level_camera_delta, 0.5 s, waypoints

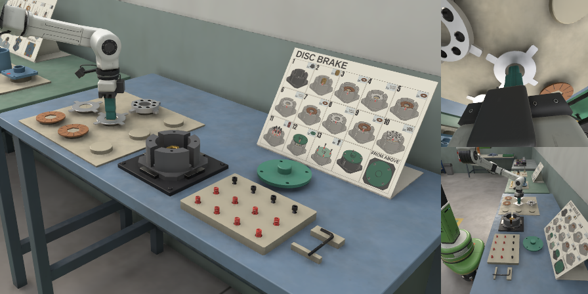R -323 617 1489, 0 100 0, 3 0 -100, 0. Base. Camera 641, 1 43 90, 100 -3 0

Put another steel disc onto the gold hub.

R500488498500500500516 B500500500
